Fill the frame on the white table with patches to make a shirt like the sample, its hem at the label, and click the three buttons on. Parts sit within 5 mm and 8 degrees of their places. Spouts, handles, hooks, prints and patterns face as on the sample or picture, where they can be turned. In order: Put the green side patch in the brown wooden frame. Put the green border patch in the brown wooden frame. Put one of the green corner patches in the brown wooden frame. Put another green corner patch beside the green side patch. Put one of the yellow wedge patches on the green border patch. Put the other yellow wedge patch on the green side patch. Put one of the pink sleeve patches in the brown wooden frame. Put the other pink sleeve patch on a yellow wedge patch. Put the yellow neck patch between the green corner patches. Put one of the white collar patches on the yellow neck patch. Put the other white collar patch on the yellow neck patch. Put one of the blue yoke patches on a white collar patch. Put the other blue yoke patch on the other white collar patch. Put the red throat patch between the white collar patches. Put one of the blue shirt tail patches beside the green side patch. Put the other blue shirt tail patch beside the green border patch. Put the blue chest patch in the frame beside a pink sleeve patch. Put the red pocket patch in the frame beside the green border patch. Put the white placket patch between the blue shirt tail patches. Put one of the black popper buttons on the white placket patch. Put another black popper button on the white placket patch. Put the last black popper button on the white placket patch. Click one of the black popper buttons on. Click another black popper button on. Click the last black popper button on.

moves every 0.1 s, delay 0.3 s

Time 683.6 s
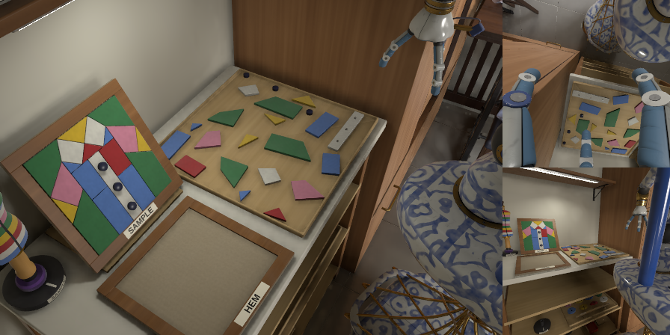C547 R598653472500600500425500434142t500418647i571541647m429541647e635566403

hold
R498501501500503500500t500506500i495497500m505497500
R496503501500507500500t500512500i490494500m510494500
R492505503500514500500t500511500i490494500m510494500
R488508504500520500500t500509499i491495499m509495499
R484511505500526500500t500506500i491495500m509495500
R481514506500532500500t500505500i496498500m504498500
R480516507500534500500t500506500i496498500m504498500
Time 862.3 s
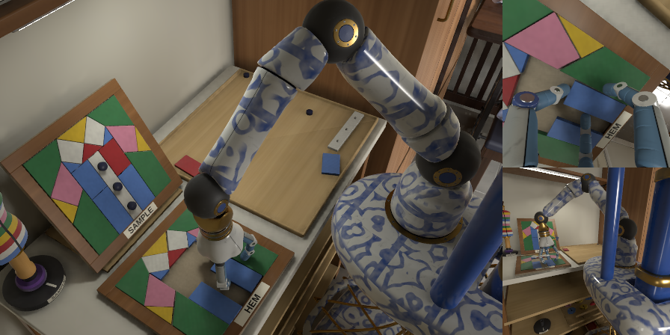C547 R489703372508599508583498444058t500464646i532518646m467518646e533591408

R498495500m501501500
R498493500498500502500m501500500
R499492500496500504500i501500500m500499500
R501493501497501503500
Rt500499500
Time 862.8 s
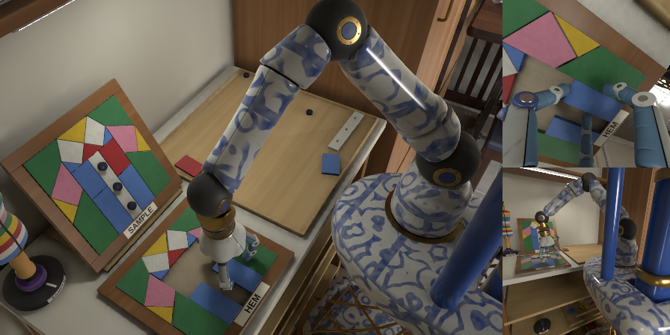C547 R489701371508599507583497445058t500463646i531518646m468519646e535590409

hold
hold
R500499500
hold
hold
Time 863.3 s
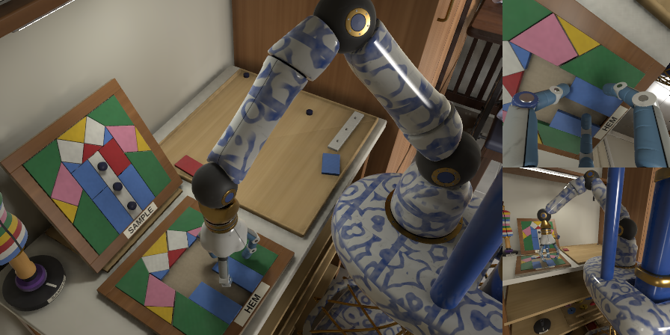C547 R489699371505600504583498444059t500462646i532518646m468519646e537588410

R500499500
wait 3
R503495504500501500500t500499500i501501500m499501500
R508490510500504500500
R516489520500508499500
R524491529500512498500
R531495537501516498500
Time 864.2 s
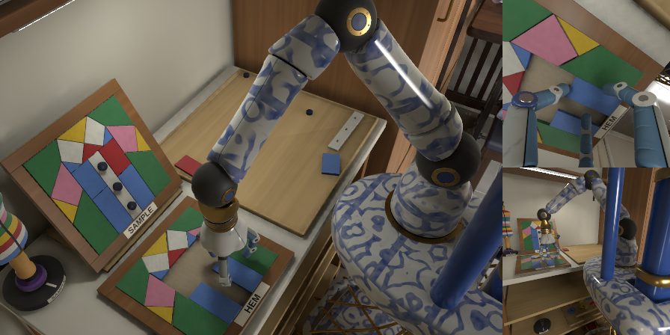C547 R490697373505600504582498443059t500462646i532518646m467519646e540586411

R536498542502519498500
R539499545502520498500
R540499545502520497500
R541499544503520497500
R541500544503520497500
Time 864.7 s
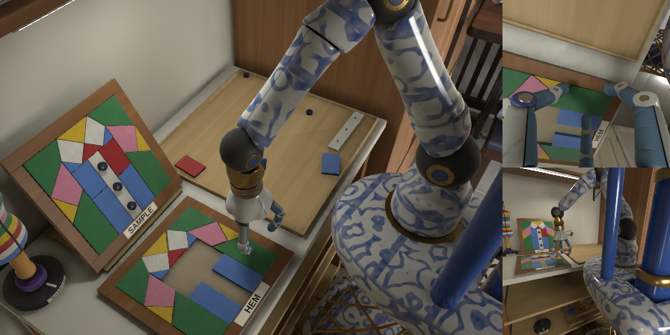C547 R505694391508600504563498422061t500462646i533519646m467519646e557576415

R542500543503520497500
R543500543503519497500
R543499542504519497500
R543499541504520497500
R544500541504520497500
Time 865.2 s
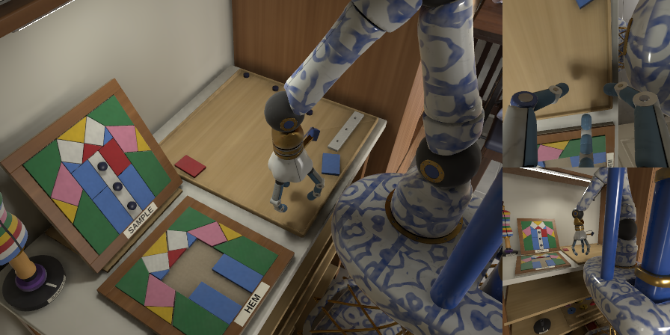C547 R528694416513599504529500404061t500462646i533519646m467519646e574569412

R544500540504519497500
R542500538505518497500
R540501535505517497500
R534503530504515498500
R527505524503511498500
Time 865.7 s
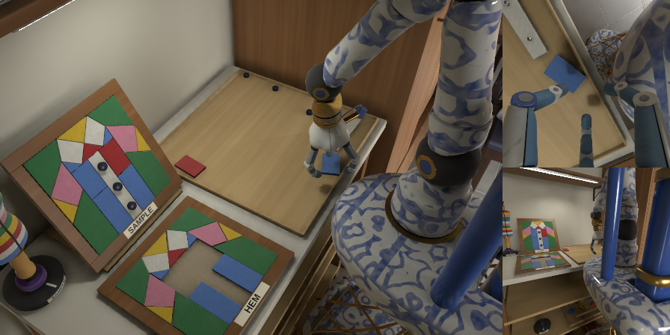C547 R552694438519598504492505400061t500461646i533519646m467519646e582568410

R519506517503508498500
R512507511502505499500
R506505505
R502501501501500499500
hold
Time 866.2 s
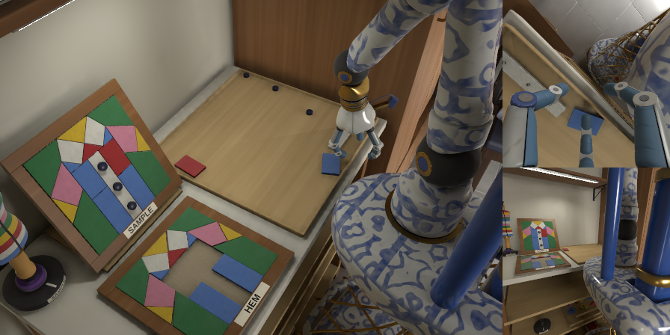C547 R568697452522597504470511405061t500461646i533519646m467519646e584568415

R499500500
hold
R500501500
R500507500
R500512500
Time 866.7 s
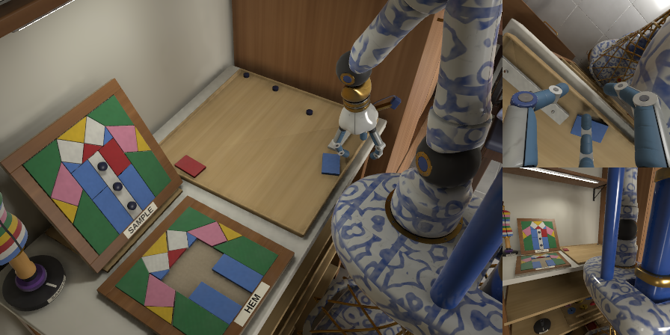C547 R569698452523597505469512406061t500461646i533519646m467519646e583569416

R500510500
R499505500
R495502501
R492501502
R494500501
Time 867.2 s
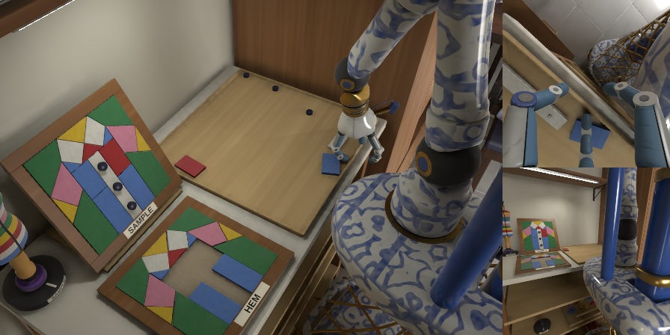C547 R569702452523597505469512406061t500461646i533519646m467519646e581570420

R498499500i501500501m498500501
R501496500
R502492500
R502489500
R501489500
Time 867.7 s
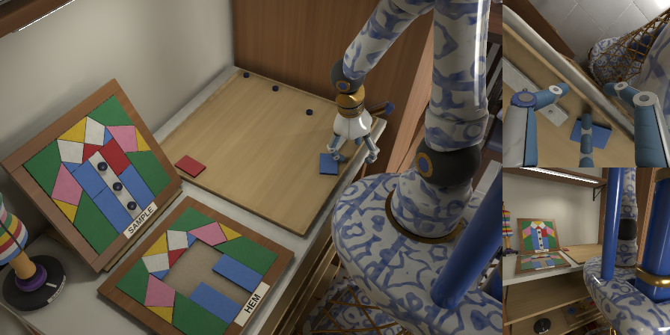C547 R566702453523597505469512406061t500461646i534519646m467519646e581570421

R500493500
hold
hold
hold
hold
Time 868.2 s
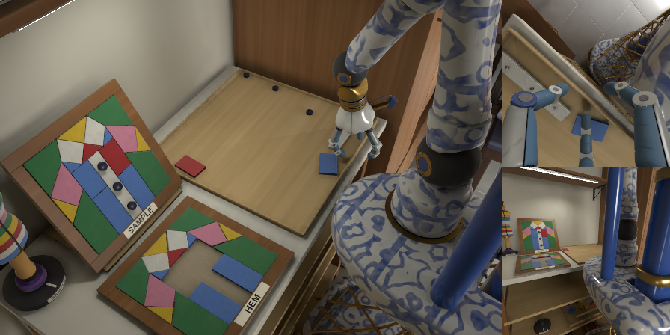C547 R567698453523597505469512406062t500461646i534519647m466519647e583569416

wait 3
R498497499501504501500t500494500i504503500m496503500
R494494498501508503500t500489500i509506500m491506500
R490493496502513505500t500488500i510506500m490506500
R486494495503519506500
R482496492502525508500
R479498491502528509500
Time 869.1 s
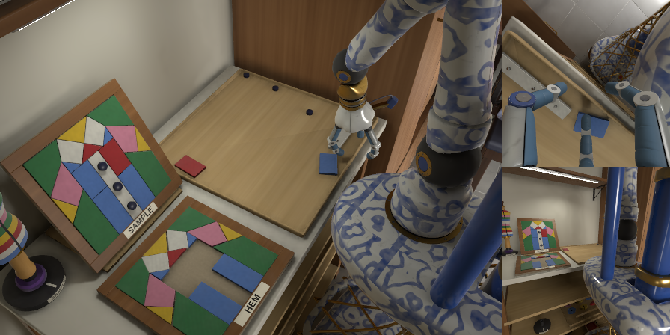C547 R565696452520598504461512409075t500454646i539523647m461523647e584568413

R479501491501528509500
R481504492500526508500
R484507494500523507500
R486510495500518506500
R491512496499512504500
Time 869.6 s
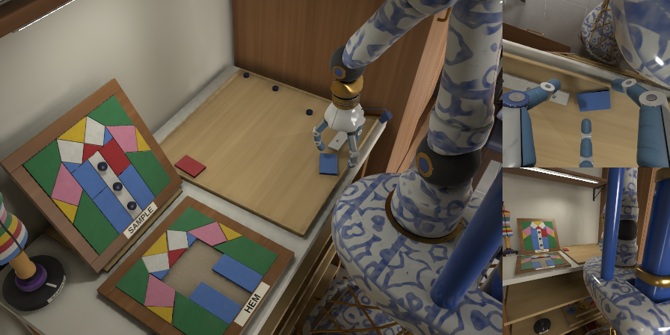C547 R554695447507600501421507439086t500449646i544525647m456526647e584568411

R495511497499507502500
R498507499500503501500
hold
hold
hold
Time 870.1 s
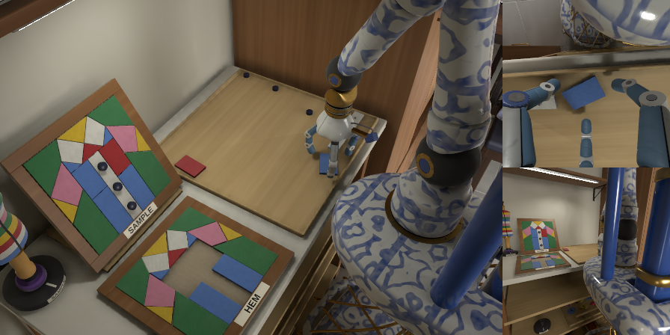C547 R549700445500600500408500461086t500449646i544525647m456526647e581569416

R500506500t500506500i495497500m505497500
R500511500t500512500i490495500m509494500
R500510500t500512500i490494500m510494500
R500506500500500501500t500512500i490494500m510494500
Rt500512500i489494500m511494500
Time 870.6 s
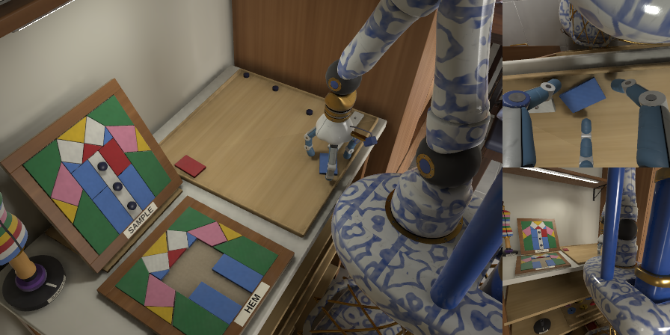C547 R549703445500600500408500461077t500454646i540523647m460523647e579570419

Rt500502500i495497499m504498499
Rt500505499i489494498m509495498
Rt500506498i490494497m509495497
R500501500
hold
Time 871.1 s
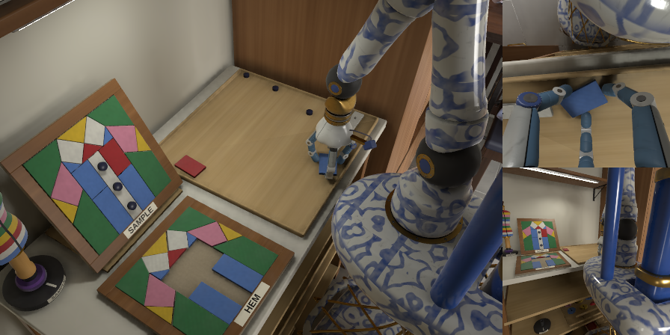C547 R548705445499600500408499461052t500467646i530517646m470517646e579570420

R500499500
R500492500m507496498
R498484498500501500500
R489479490500508500500
R478478480499515501500
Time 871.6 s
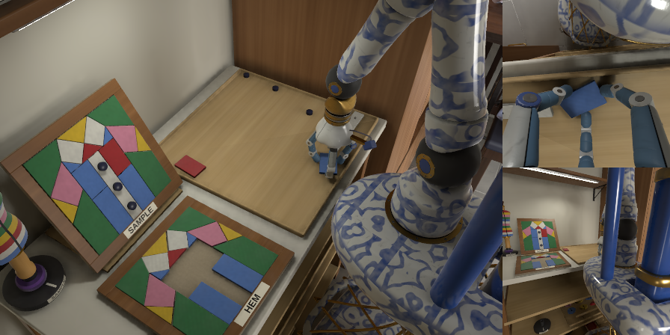C547 R549703445499600500408499461049t500468646i528516646m472516646e580570419

R466485469499523501500
R458493461498529501500
R453498458497531502500
R453500457497532502500
R453500456497532502500
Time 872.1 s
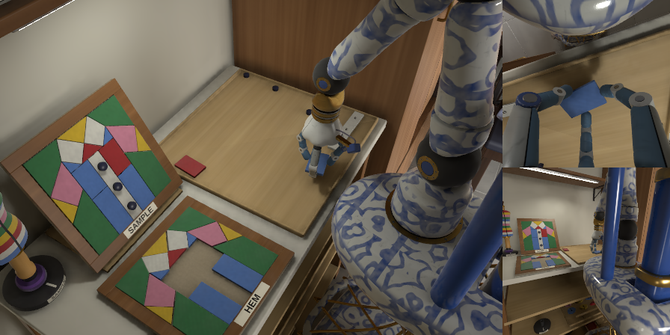C547 R535694432498600500400498494049t500468646i528516646m472516646e580568408

R453500456497532502500
R452501456497532502500
R452501457497532502500
R453500457496532502500
R453500456496532502500
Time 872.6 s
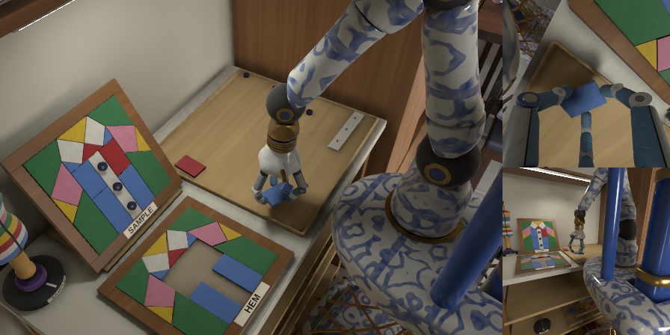C547 R509694408495600498415497552049t500468646i528516646m472516646e566571409

R453500456496532502500
R453501457496532502500m507495498e468516484
R454501458496531501500
R456502460496529501500
R463505466496525502500
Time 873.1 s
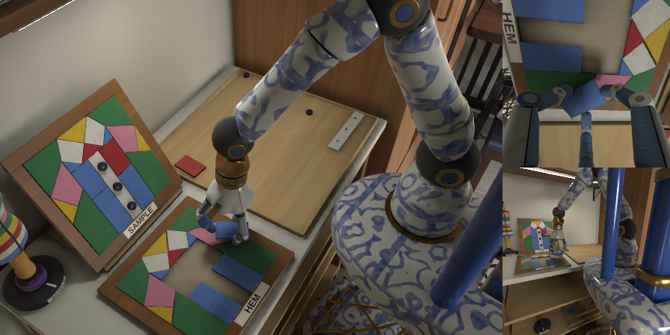C547 R483694384491600496460501592049t500468646i528516646m472516646e549578401

R471507473497520502500
R479509482498514501500
R487511489498508501500
R494507496499504501500
hold
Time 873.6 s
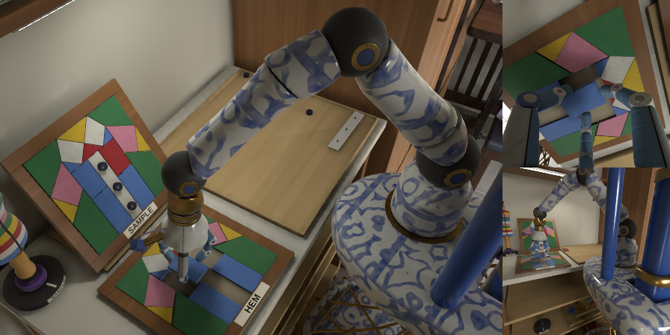C547 R465697367489599494502506600049t500468646i528516646m472516646e536588391

R500499500500500501500
hold
R500501500
R500505500
R500508501
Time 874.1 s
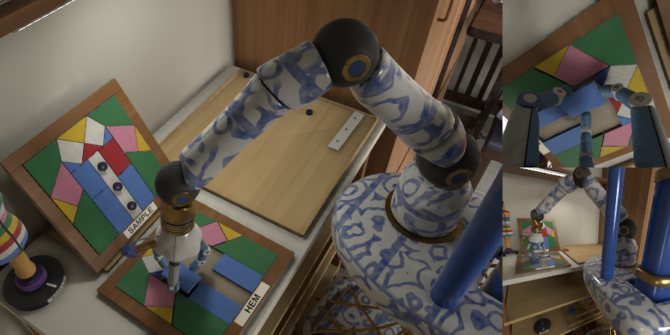C547 R464699366488599493505507600049t500468646i528516646m472516646e535589390

R500507501
R500505500
R500503500
hold
hold
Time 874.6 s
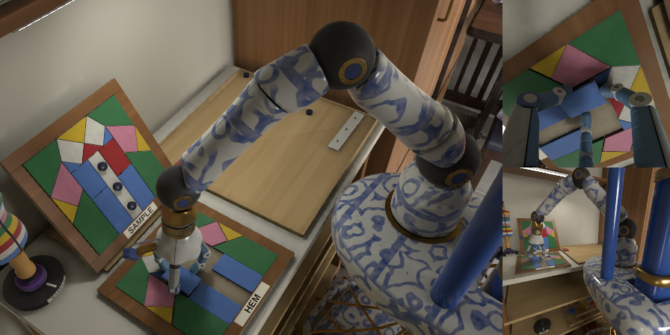C547 R463702366488599493505507600049t500468646i528516646m472516646e533591390

hold
R501501500500499500500
hold
hold
Rt500505499i495497499m505496499
Rt500502500i498499500m502499500
